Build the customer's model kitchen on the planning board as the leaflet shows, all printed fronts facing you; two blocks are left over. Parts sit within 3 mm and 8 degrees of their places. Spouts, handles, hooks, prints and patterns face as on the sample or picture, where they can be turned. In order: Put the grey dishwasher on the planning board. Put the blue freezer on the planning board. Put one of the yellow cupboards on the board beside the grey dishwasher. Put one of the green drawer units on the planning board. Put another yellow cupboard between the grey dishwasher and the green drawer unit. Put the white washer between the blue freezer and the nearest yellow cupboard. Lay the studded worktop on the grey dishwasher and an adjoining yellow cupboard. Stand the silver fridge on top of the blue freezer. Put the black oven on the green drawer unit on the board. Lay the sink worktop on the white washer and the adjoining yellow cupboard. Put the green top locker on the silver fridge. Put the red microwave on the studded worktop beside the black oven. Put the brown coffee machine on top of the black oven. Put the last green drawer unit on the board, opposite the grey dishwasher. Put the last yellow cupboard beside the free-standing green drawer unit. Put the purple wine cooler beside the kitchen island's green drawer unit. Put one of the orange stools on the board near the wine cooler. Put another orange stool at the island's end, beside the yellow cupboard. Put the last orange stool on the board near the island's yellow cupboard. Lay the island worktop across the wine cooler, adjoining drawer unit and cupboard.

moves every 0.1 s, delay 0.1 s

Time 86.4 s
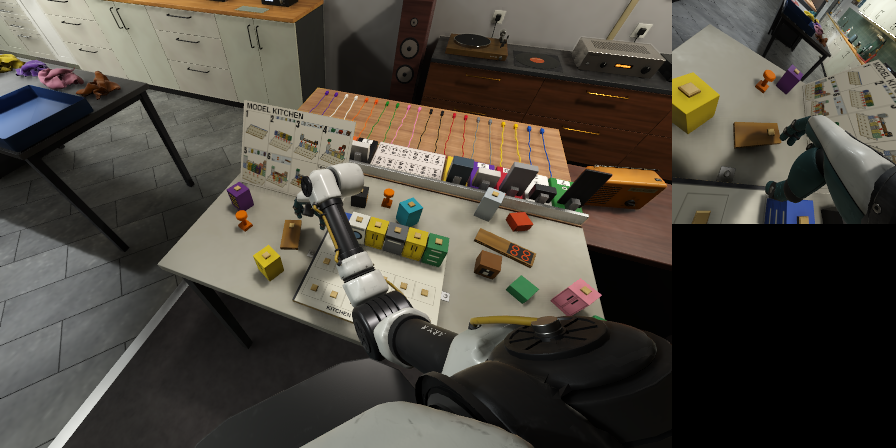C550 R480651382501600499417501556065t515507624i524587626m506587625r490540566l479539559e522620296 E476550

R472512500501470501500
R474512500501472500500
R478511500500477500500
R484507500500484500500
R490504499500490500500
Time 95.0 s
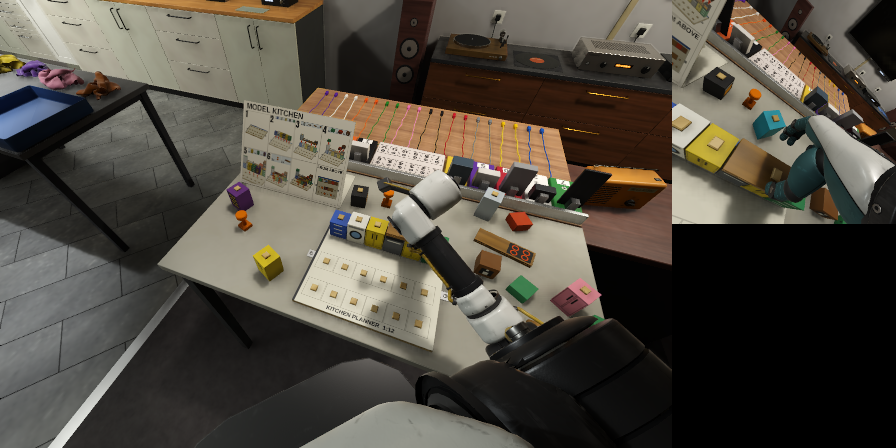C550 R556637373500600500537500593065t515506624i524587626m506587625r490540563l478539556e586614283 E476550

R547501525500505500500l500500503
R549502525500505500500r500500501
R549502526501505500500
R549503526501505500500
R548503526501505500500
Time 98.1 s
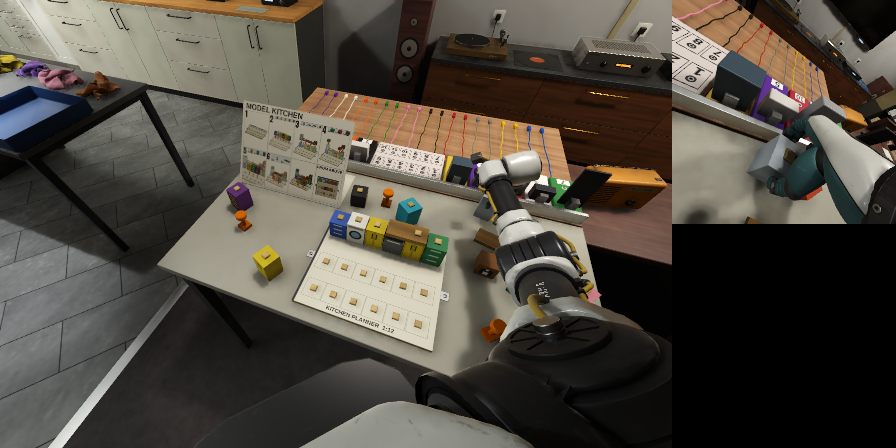C550 R621653408500600500556500583051t515515624i524580625m506581625r490541566l479539559e581596311 E476550

Rt502532491i499484497m499485496r500500497l500500497
Rt502533491i499482497m499483496r500500497
Rr500500497l501501498
Rt503532491r500500497l501501498
Rm500484496r500500497l500501498
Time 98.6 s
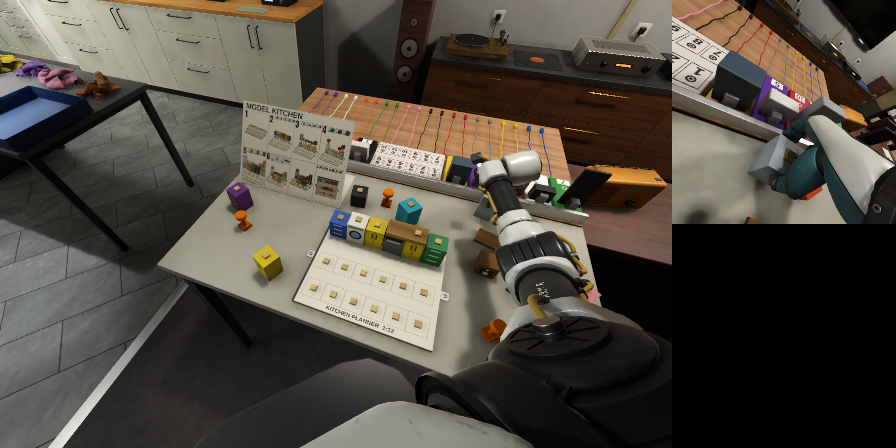C550 R621653407500600500556500583047t515517624i524579625m506579625r490540561l479540555e581596311 E476550

hold
R498499500r500501497l500500498
R496493499
R492485499501501500500l500501498
R482472498501502500500
R472462497500504500500r499501499
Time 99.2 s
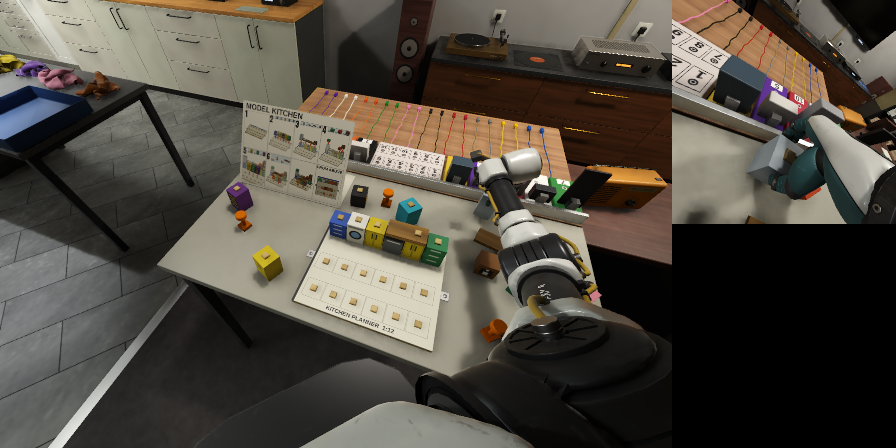C550 R619650407500600500556500583047t515517624i524579625m507579625r490541557l479541552e582597309 E476550

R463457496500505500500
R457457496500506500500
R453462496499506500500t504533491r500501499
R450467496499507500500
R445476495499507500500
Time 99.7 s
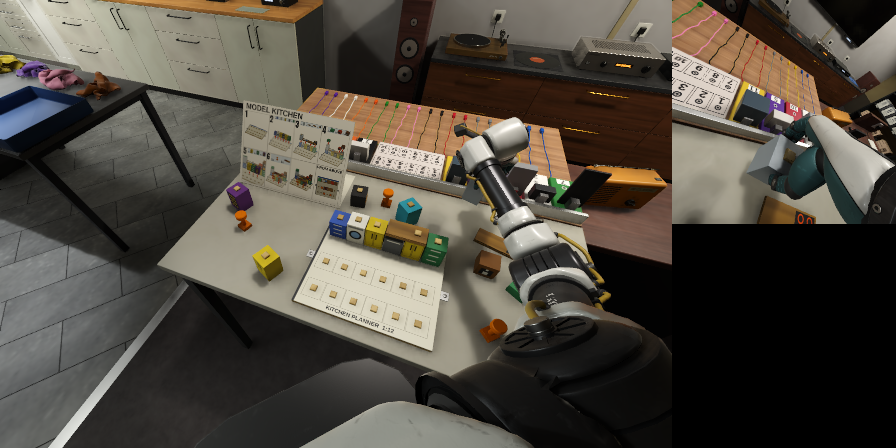C550 R601631406500600500563499577047t515517624i524579625m507579625r490542556l478542551e585598306 E476550

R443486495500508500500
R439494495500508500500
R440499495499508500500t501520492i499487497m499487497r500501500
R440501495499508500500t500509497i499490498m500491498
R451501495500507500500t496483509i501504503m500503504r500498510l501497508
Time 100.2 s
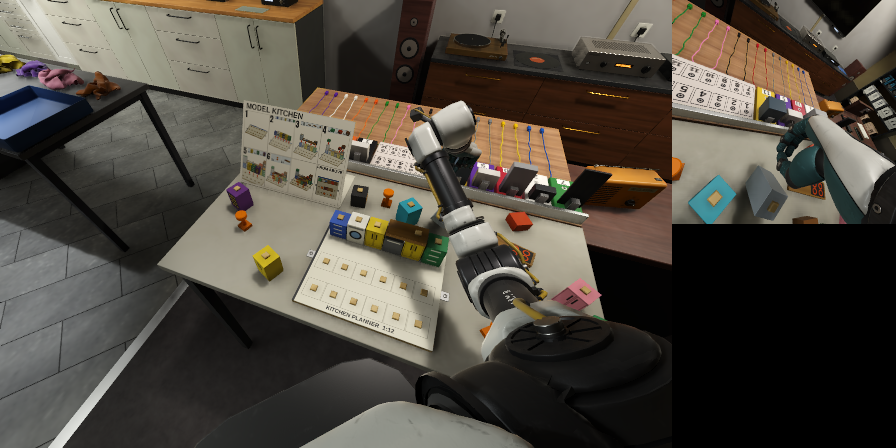C550 R571623402501600500574499567000t518551615i523560622m506560621r490543556l478542551e559608312 E476550

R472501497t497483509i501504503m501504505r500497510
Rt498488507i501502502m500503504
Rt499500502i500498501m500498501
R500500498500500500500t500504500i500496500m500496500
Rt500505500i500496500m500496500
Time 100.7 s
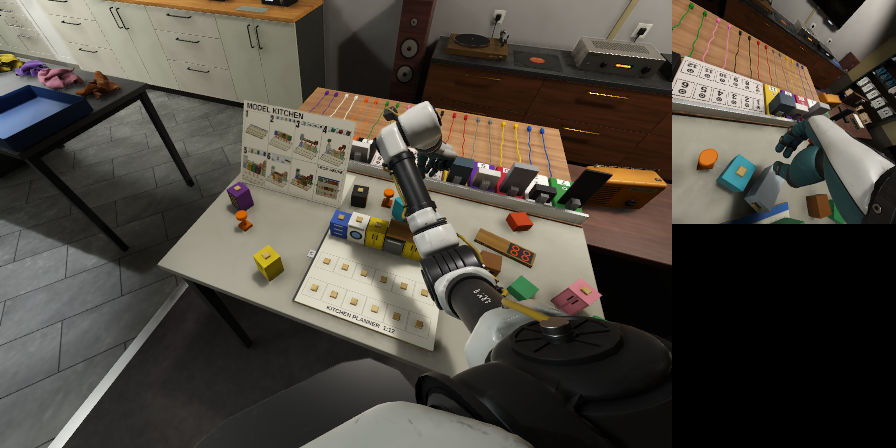C550 R561623401501600500577499563009t515537625i523561625m506561625r490540566l479539559e552609312 E476550

R498500499t500505500i500495500m500496500
Ri500496500m500496500
R500501499500499500500t500485500i500510500m500510500
R499502498500496500500t501476500i500519500m500521500
R499503496500490500500t500470500i500525500m500526500
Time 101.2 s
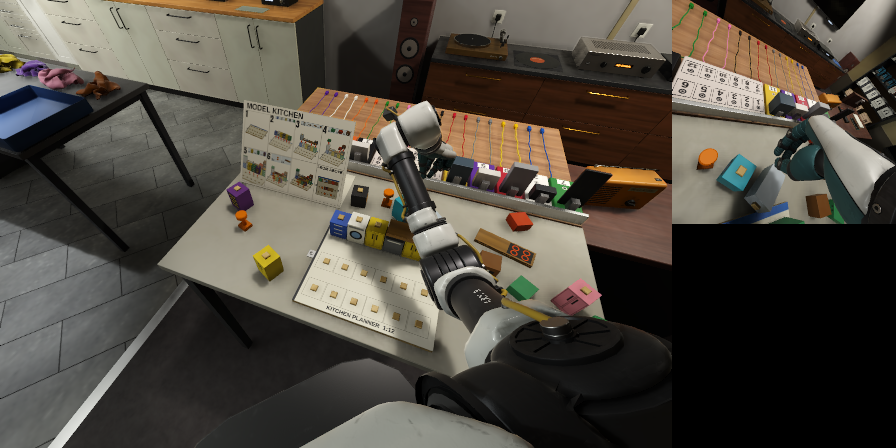C550 R561624401501600500577499564011t515535625i524562625m506562625r490540566l479539559e553609312 E476550

R498505494500484500500i500518500
R499507492500478500500
R498508491500473500500
R498508490500470500500
R498508490500469501500
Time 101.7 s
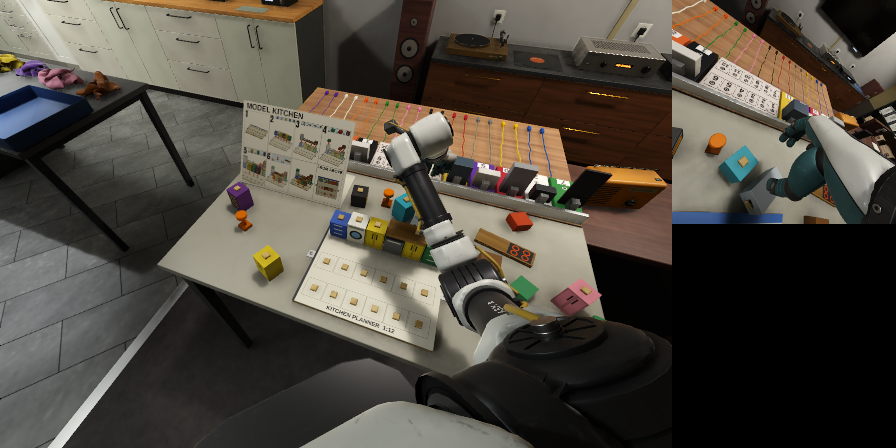C550 R560626399501600500554499584058t515510625i524584625m506584625r490540566l479539559e563612306 E476550

R498508490500469501500
R497508490500470501500
R497509490500470501500
R497509490500469500500
R498508491500470500500
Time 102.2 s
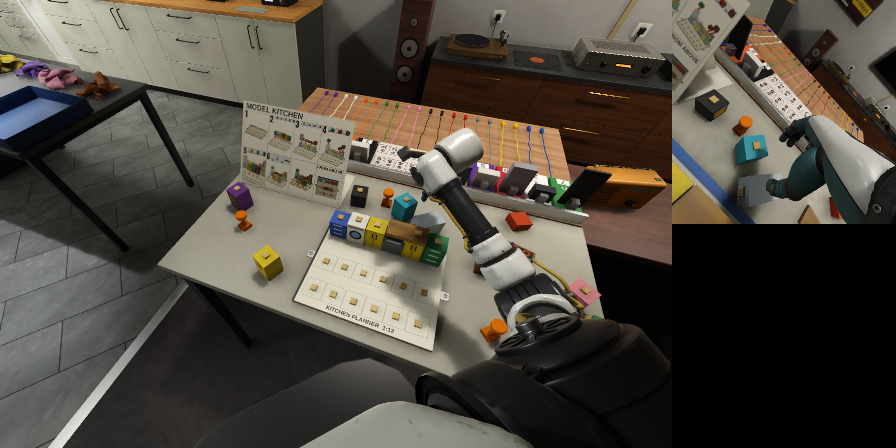C550 R559631393501600500498500600059t515510625i524584625m506584625r490540566l479539559e588605295 E476550

R498508492500474501500
R498507494500479501500
R498505496500486501500
R499503498500492500500
hold
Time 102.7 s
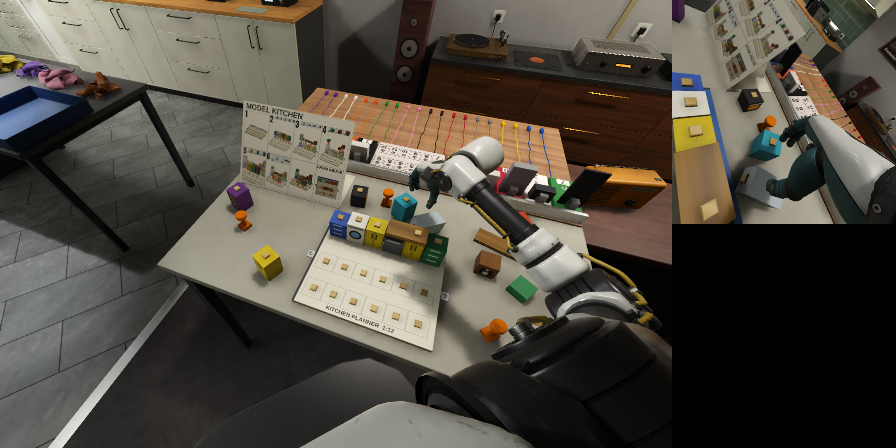C550 R558634390500600500461500592059t515510625i524584625m506584625r490540566l479539559e597597293 E476550

R499501500500499500500
hold
hold
hold
B496496500
B490490501
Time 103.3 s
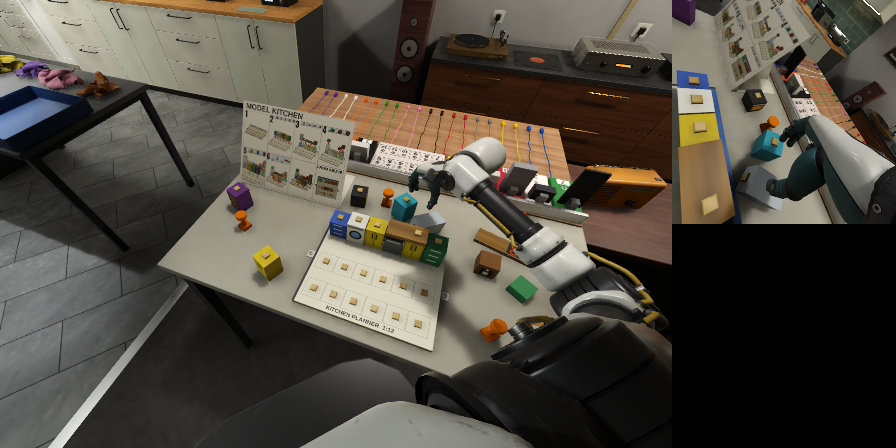C550 R559634390500600500459500591059t515510625i524584625m506584625r490540566l479539559e598596293 E476550

B485484501
B483482501
B485484501
B492492501
hold
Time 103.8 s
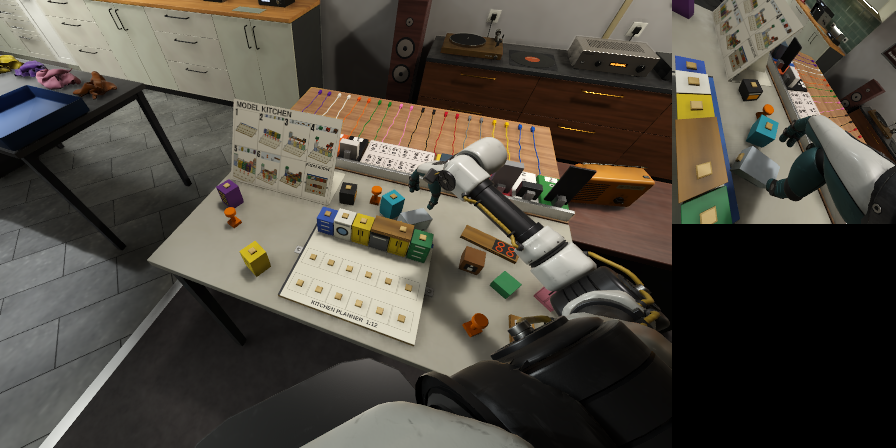C550 R558634390499600500459499591059t515510625i524584625m506584625r490540566l479539559e595596294 E476550

hold
hold
hold
hold
hold
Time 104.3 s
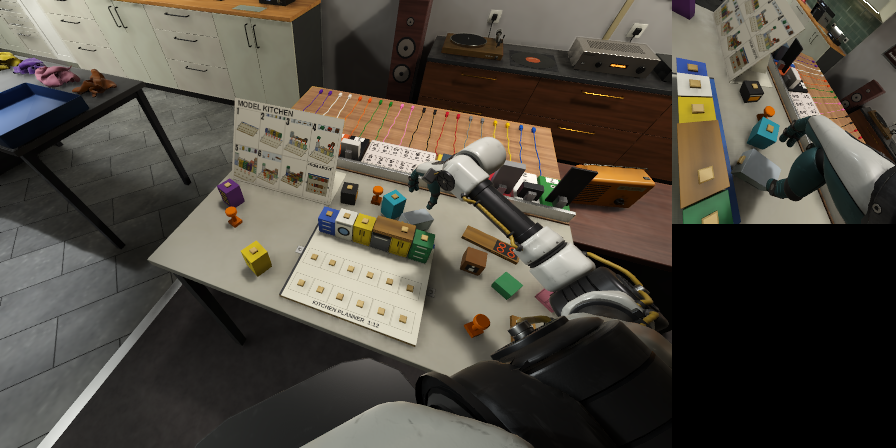C550 R559634390500600500459500591059t515510625i524584625m506584625r490540566l479539559e598596293 E476550

hold
hold
hold
hold
R498501500503500494500
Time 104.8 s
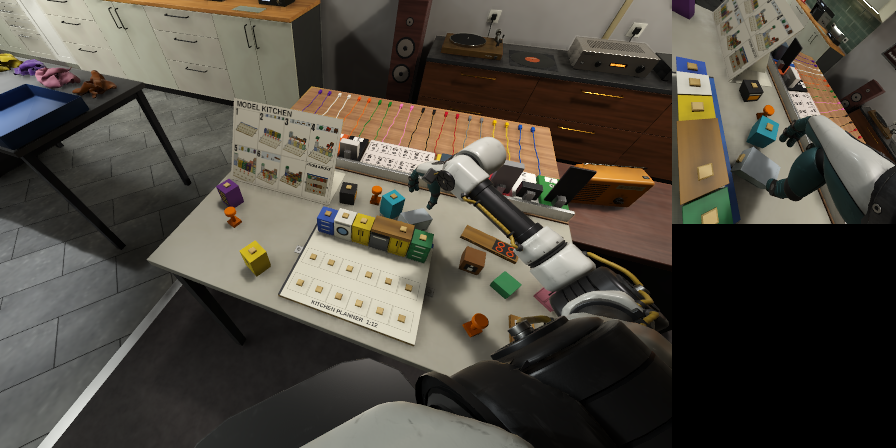C550 R559634390500600500459500591059t515510625i524584625m506584625r490540566l479539559e598596293 E476550

R497501500505500487500
R495501499506500484500
R494502500507500484500
R495503500507500484500
R495502500506500484500
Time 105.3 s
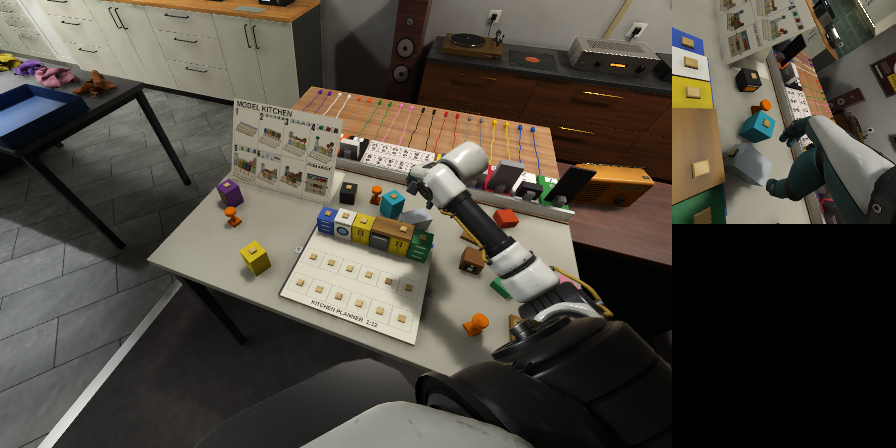C550 R558634390524596511459499591059t515510625i524584625m506584625r490540566l479539559e587608292 E476550

R497501499503500489500
hold
hold
hold
hold
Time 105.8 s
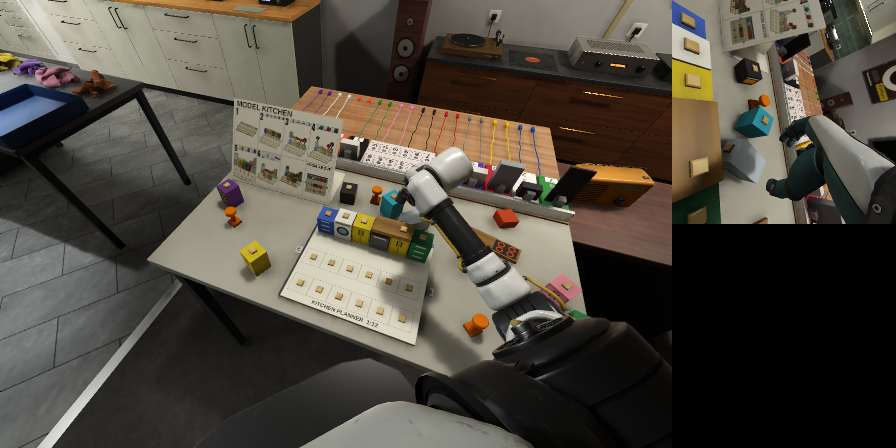C550 R558634390533593514459501591059t515510625i524584625m506584625r490540566l479539559e581613291 E476550

R498505499
R498511499
R499520499
R499525500501500500500
R499531500
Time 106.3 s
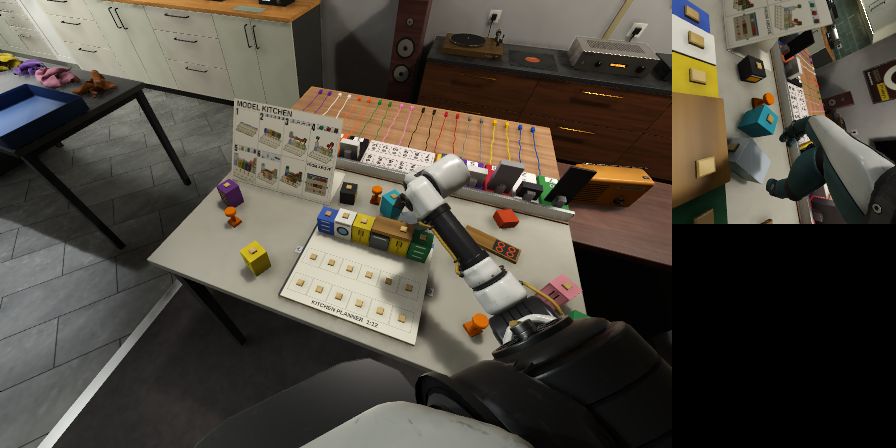C550 R558639390533593514459501591059t515510625i524584625m506584625r490540566l479539559e580614290 E476550

R499533499
R499532499
R499530499
R499525500
R499518500
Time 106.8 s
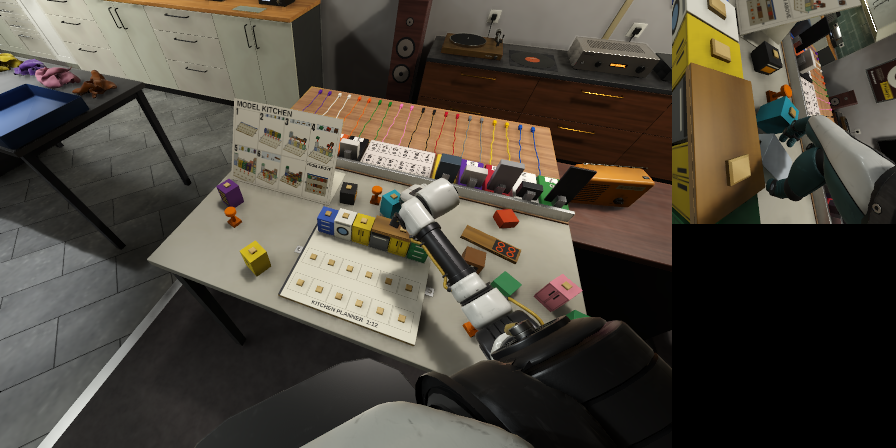C550 R558655390533593514459500591059t515510625i524584625m506584625r490540566l479539559e575619286 E476550

R499509500
hold
R499501499
Rt500505500i500495500m500495500
hold
Rt500505500i500495500m500495500
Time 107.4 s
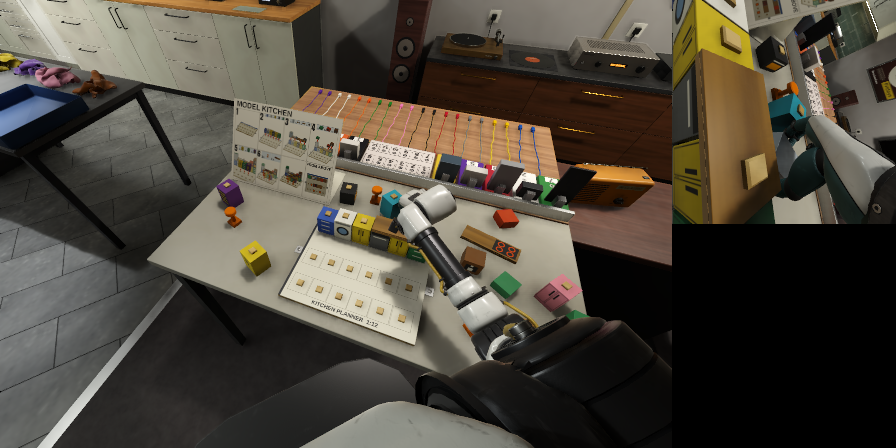C550 R558658390533593515459500591052t515513625i524580626m506580625r490540566l479539559e573620285 E476550

R499501500t500504500i500495500m500495500
Rt500504500i500495500m500495500
Rt500504499i500498499m500498499
Rt501518497i499493499m500493498r500500498l500501498
Rt503530493i499487498m500488496r500500497l501500497
Rt503533491i499484497m500485496l501500497
Rt503533491i498482496m499483495r500500497l501500497
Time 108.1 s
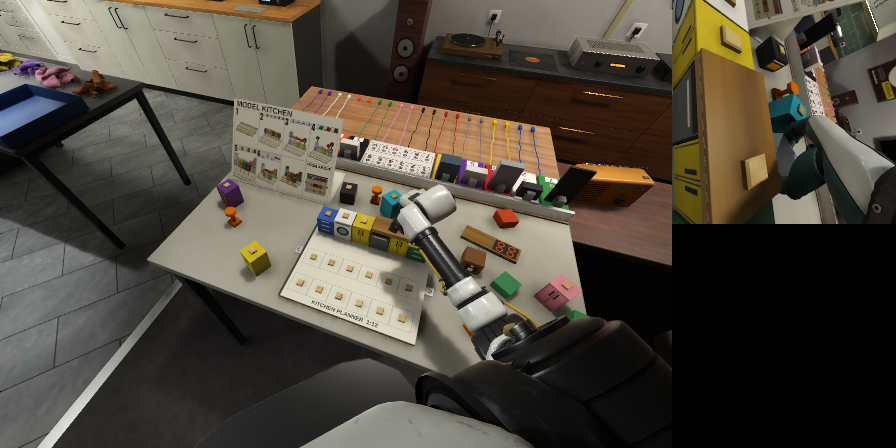C550 R558658390533593515459500591046t515517624i524577625m506578625r490540564l479539557e573620285 E476550

Rm499482495r500500497
Rl500500498
Rr500500497l500500498
hold
R499497500r500501497l500501498
R499491500
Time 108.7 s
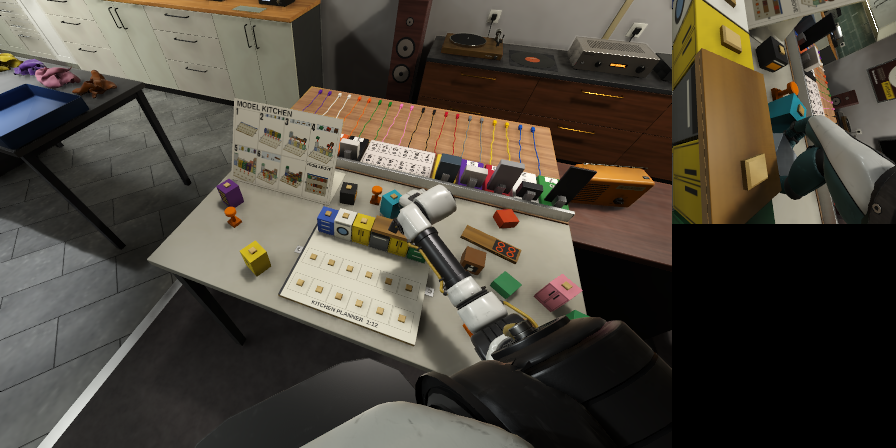C550 R558658390533593515459500591045t515517624i523577625m506577625r490540559l479540553e573620285 E476550

R500484500500500501500
R501478500500501504500r500501499l500501499
R504479501499503508500
R506487502499505514500
R508495502498506517500t502533491r499501499l500501499
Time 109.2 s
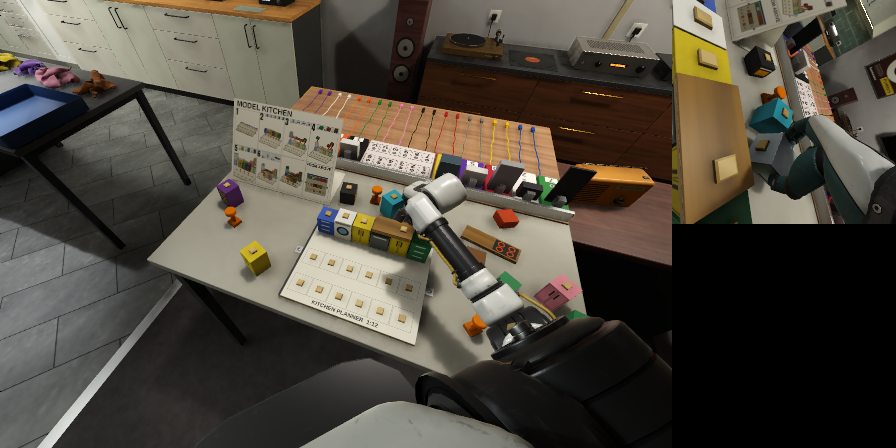C550 R559649390523597513463497593045t515516624i523577625m506577625r490541557l478541551e582615287 E476550

R508499501498506518500
R508499502498506518500
R508499502498507518500
R509499502498507519500
R509500502498507519500
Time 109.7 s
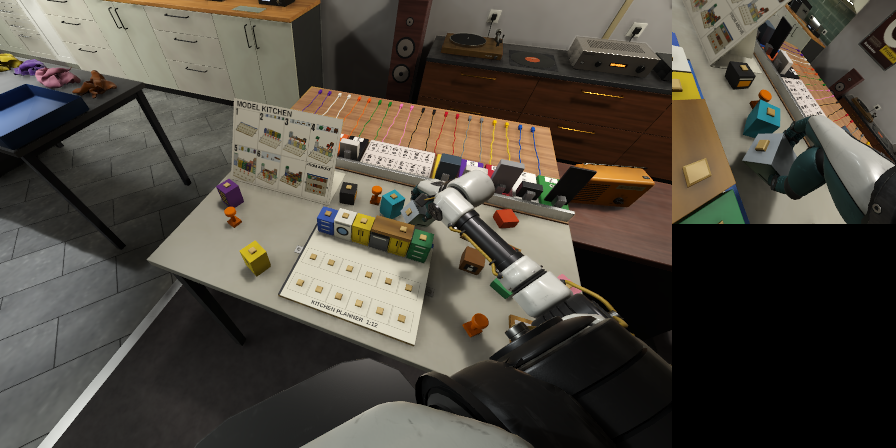C550 R562649391496600508474491596045t515516624i523577625m506576625r490542556l478542551e593606287 E476550

R509501502498507519500
R508501502499507519500
R508501502499507518500
R508501501498506517500
R508501501498506517500
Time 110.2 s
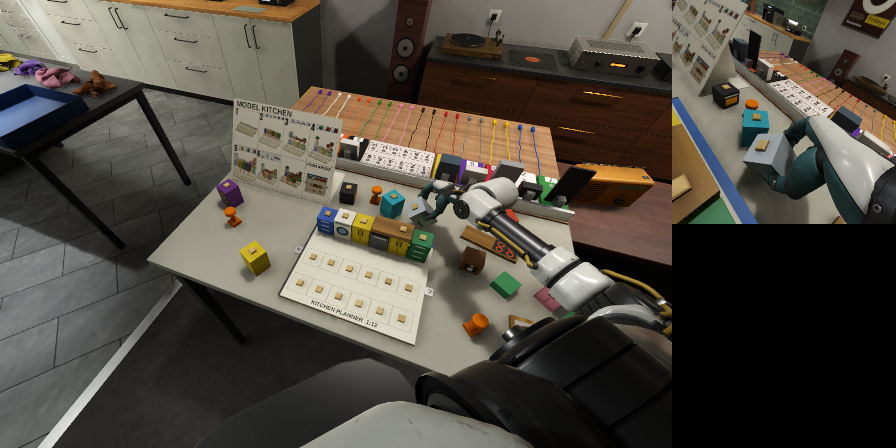C550 R566649392461592507491489599045t515516624i523577625m506576625r490542556l478542551e603594287 E476550

R508501501498506518500
R508501501498507519500t501533491i499483497r500501500
R507502501498507519500
R507502501498507518500
R506502501498506518500
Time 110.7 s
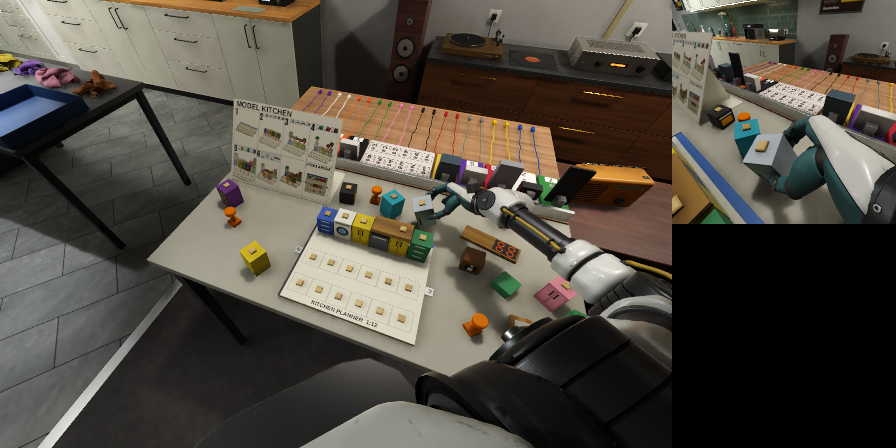C550 R569649393435575510506492600045t514516624i523576625m506577625r490543556l478542551e605590288 E476550

R506502501498506518500
R506502502498506519500
R506506501498506517500
R504512501499505514500t504534490
R502518500499504509500
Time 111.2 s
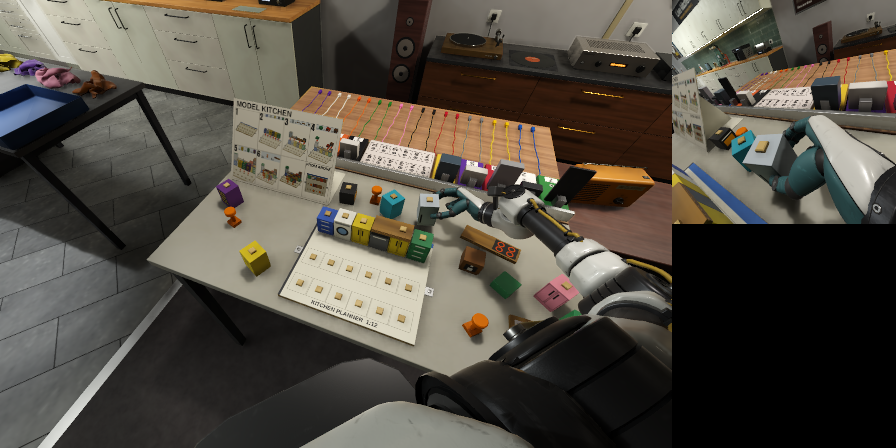C550 R572650394418555515517499599045t513516624i523576625m506577625r490543556l478542551e603591290 E476550

R500520500500502505500
R499518500
R498512500
R498506500
hold
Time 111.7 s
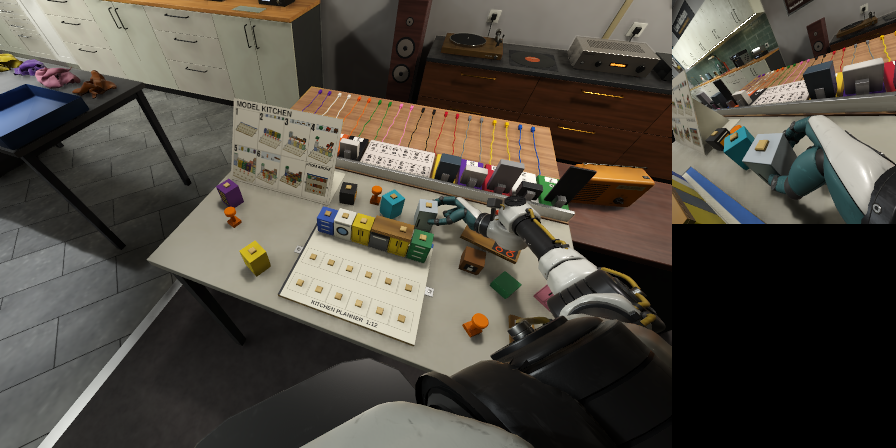C550 R573657394415550517519500598045t515517624i524577625m506577625r490543556l478542551e597598293 E476550

hold
hold
R499501500500500500500
hold
R499501500
hold
R499500500
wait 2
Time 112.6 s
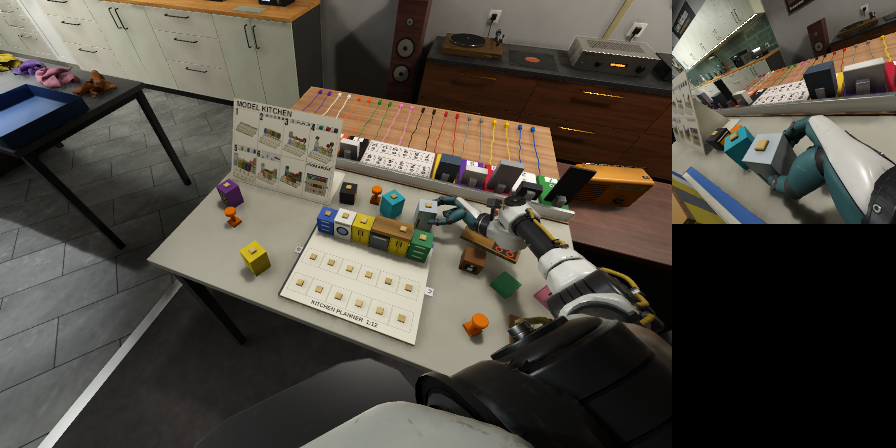C550 R572657394415550517519500598045t515517624i524577625m506577625r490543556l478542551e597598293 E476550

hold
R498501500t501524495i499488498m500488497
Rt500507499i500496499m500496499
Rt500499500i500501500m500501500
Rt500497500i500503500m500503500
Rt500495500i500505500m500505500
Rt500493500i500508500m500508500r500498504l500499501
Rt500495500i500504500m500505500r500499504l501498505
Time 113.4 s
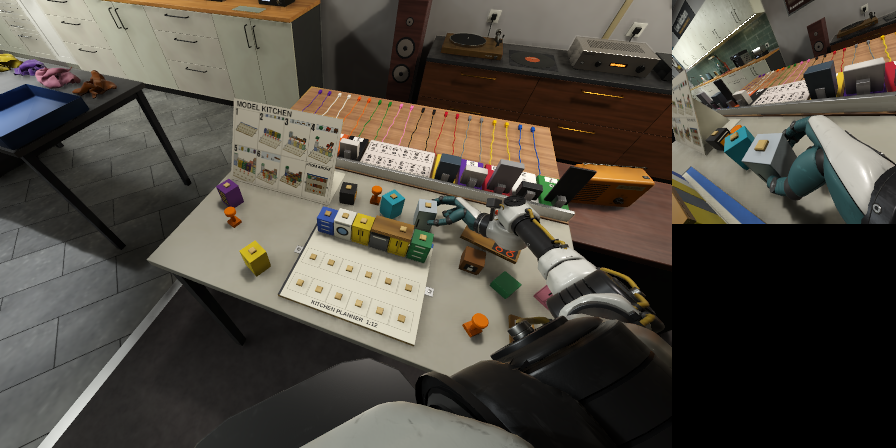C550 R572657394415550517519500598052t515513624i524580625m506580625r490543556l478542551e597598293 E476550

Rt500499500m500501500r500498507l501497505
Rm500499500l501499506
Rr500499505
R499499500r500500502l500500503
R500494499r500500502
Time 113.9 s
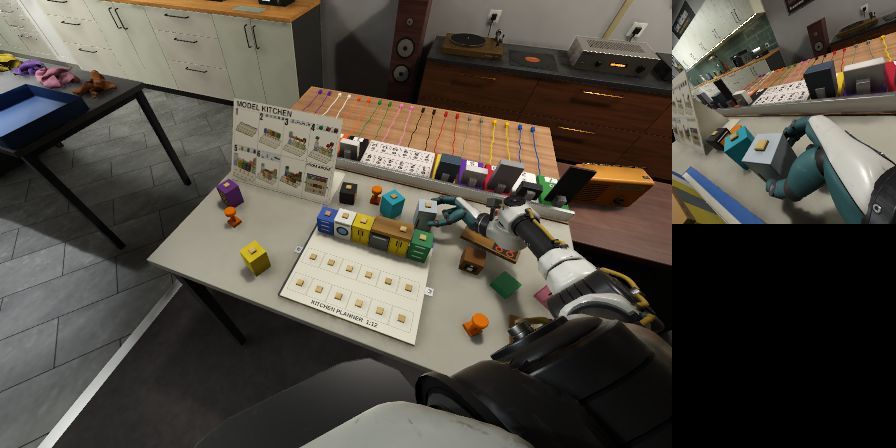C550 R572657394415550517519500598060t515509624i524584625m506584625r490540564l479539557e597598293 E476550

R501487499499500499500l500500501
R501476500
R499467500500500499500
R498463500500500497500
R498467500498500494500
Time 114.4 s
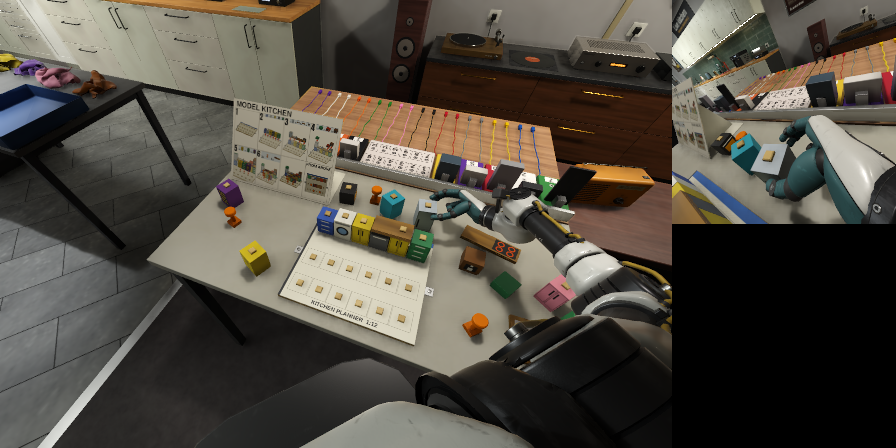C550 R573648394415551517519500598060t515509624i524584625m506584625r490540566l478539559e603591290 E476550

R498477500497500489500
R497486500497500486500
R496491501497500485500
R496492501497500486500
R496492501497500486500
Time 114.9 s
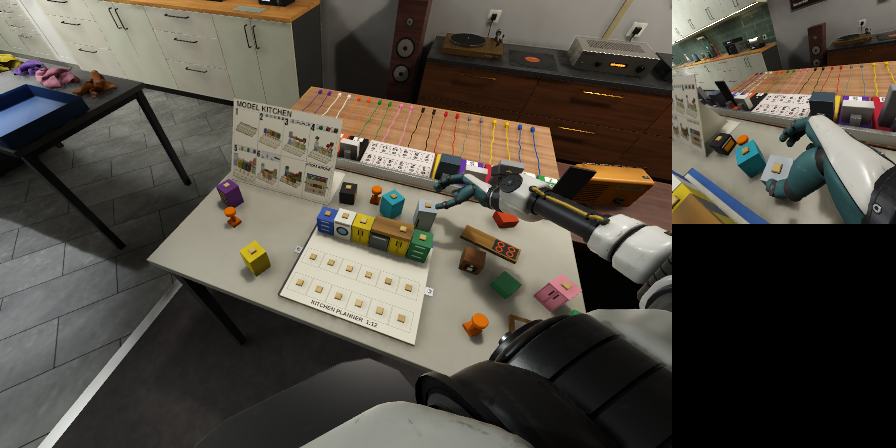C550 R573637394428568514519500598060t515509624i524584625m506584625r490540566l478539559e612573290 E476550

R496492501497500485500
R496492501497500484500
R496491501497500482500
R496491501496500481500
R496491501496500481500
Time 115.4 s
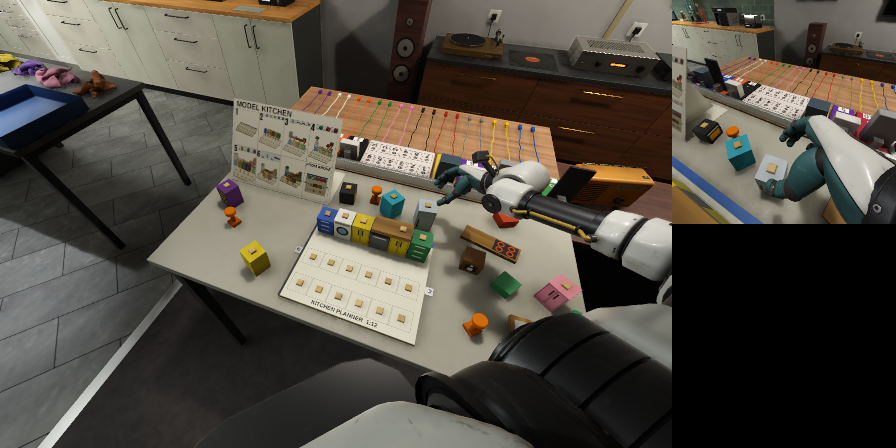C550 R572634394447584510518500598060t515509624i524584625m506584625r490540566l478539559e613569290 E476550

R496492501496500482500
R496491501496500481500
R496492501496500480500
R495492501496500481500
R495493501496500482500
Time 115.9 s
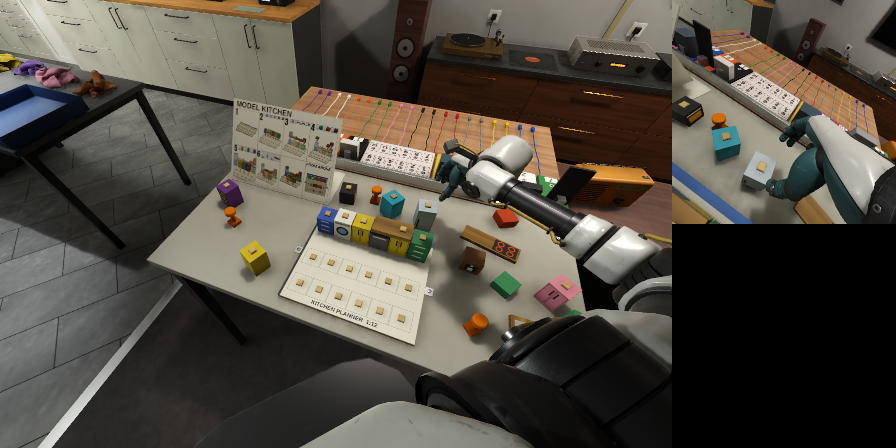C550 R572629394478597504519500598060t515509624i524584625m506584625r490540566l478539559e607583291 E476550

R496495500497500485500
R497497500498500489500
hold
R499500500499500498500
hold
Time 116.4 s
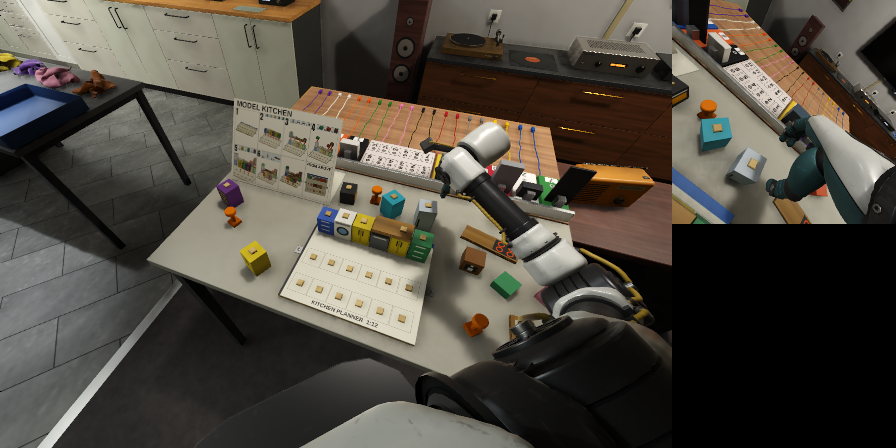C550 R572626394500600500519500598060t515509624i524584625m506584625r490540566l478539559e595597295 E476550

hold
hold
R496507500t500498500i500502500m500502500
R493513500
R489523501
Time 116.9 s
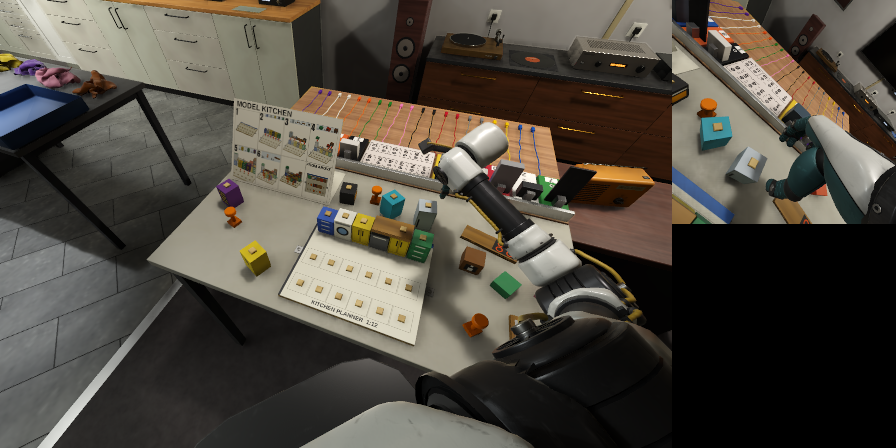C550 R572628394500600500519500598061t515509625i524585625m506585625r490540566l478539559e594599296 E476550

R487529502
R489528501
R493519501
R497510500
hold
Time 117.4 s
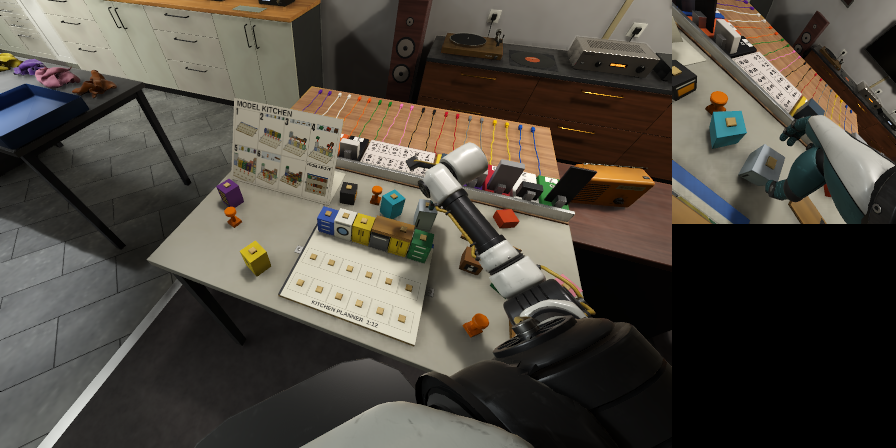C550 R568639395500600500519500598063t515508624i524586625m506586625r490540566l478539559e585608294 E476550

hold
R499507500500499500500
R499514500
R499522499
R500524499
R499524500
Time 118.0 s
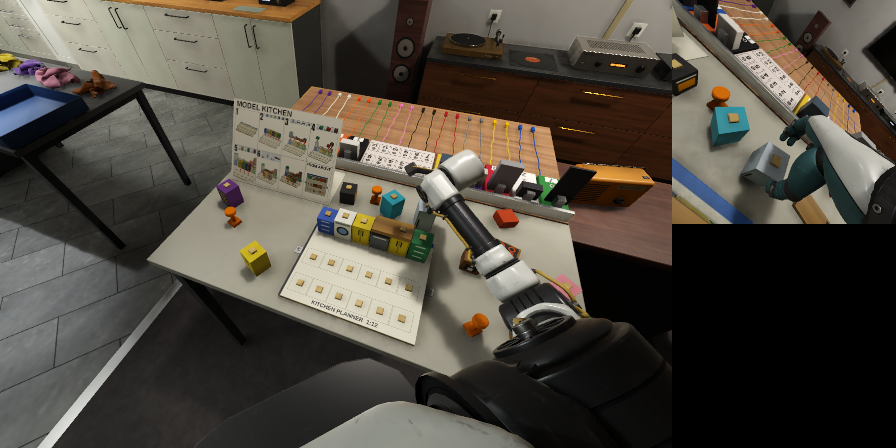C550 R567645395500600500518500598063t515508624i524586625m506586625r490540566l478539559e582611293 E476550

R499521500t500504500i500496500m500496500
R499514500t500508500r500500499
R499508500t500504500r501500500
Rt500510499i500495499m500495499r500500499
Rt500499500i500499500m500499500r500500501
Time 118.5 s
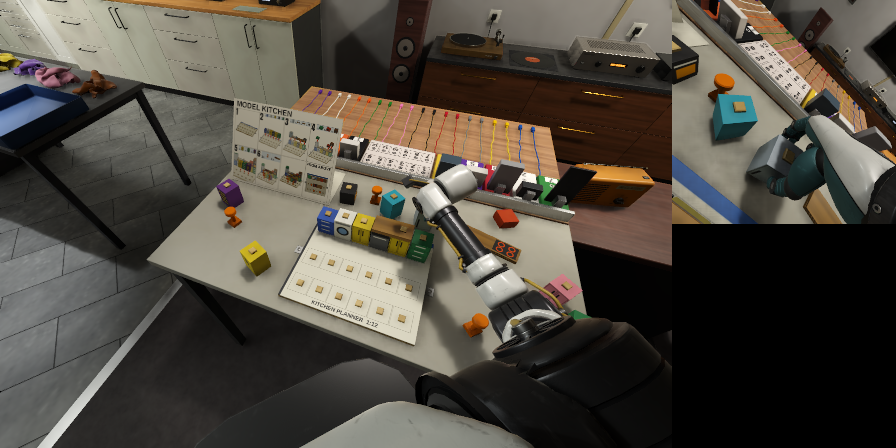C550 R568653395500600500518500598054t515513625i524582625m506582625r490540566l478539559e580613292 E476550

hold
Rt500504500i500497500m500498500
Rt501519497i499490499m500491498r500500497l501500498
Rt502531493i499484498m500486497
Rt502532491i499484497m499485496l501500497
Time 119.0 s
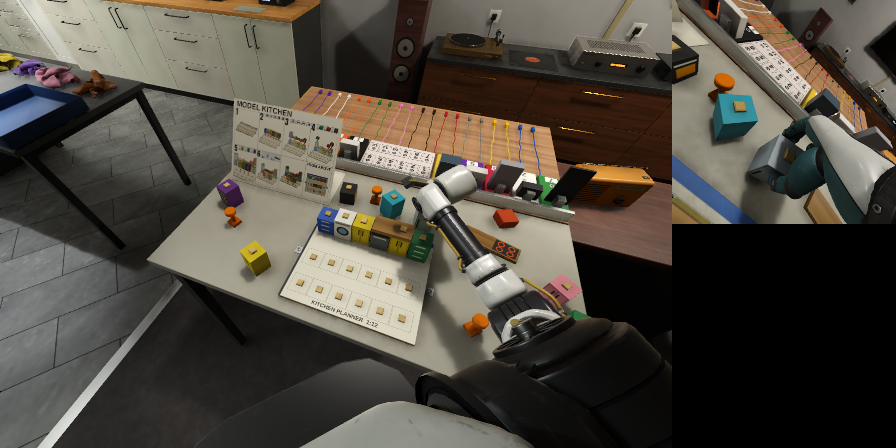C550 R568653395500600500518500598047t515517624i524579625m506579625r490540565l479539558e580613292 E476550

Rt502532491i499482497m499483496r500500497
Rt503532491i498482497l500500498
Rr500500497l500500498
Rr500500497l500500498
hold
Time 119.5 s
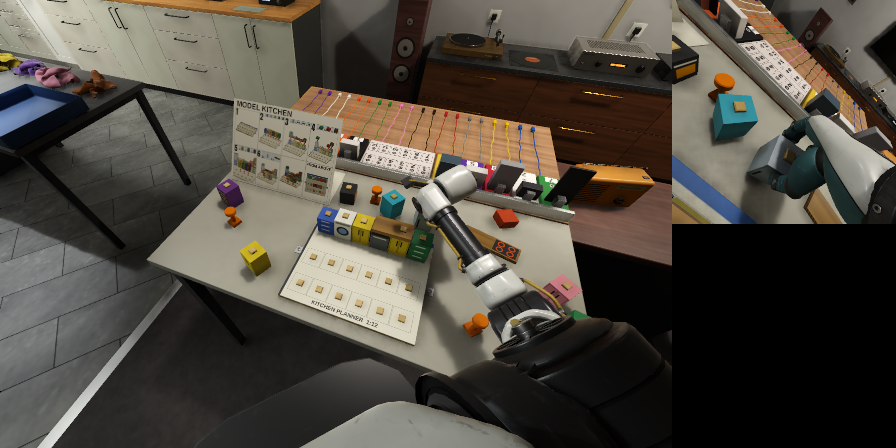C550 R567653395500600500518500598045t515518624i523578625m506578625r490540560l479539554e580613292 E476550

R499500499t503533490r500501497l500501498
R499494499
R498486499
R492473498r499501499l500501498
R484462495500499500500
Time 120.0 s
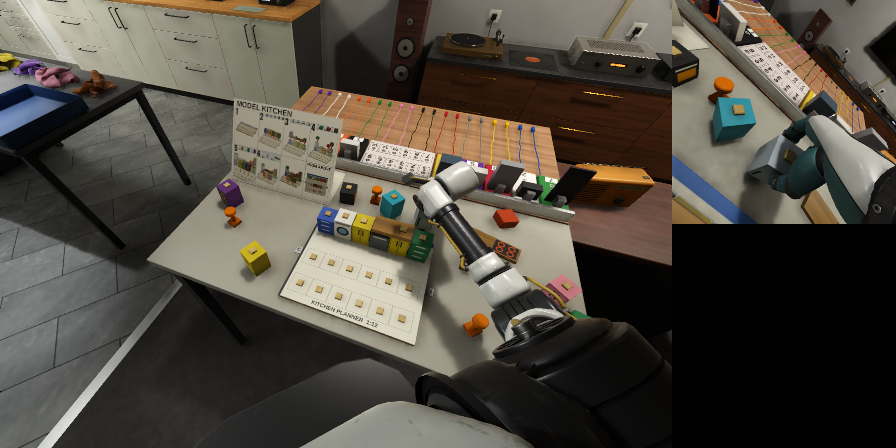C550 R567649394500600500518500598045t515518624i523578625m506578625r490541558l479540552e581612292 E476550

R474455491
R466456489500498500500r500501499l500501500
R460462487500498500500
R456467486500497500500
R452475484500497500500
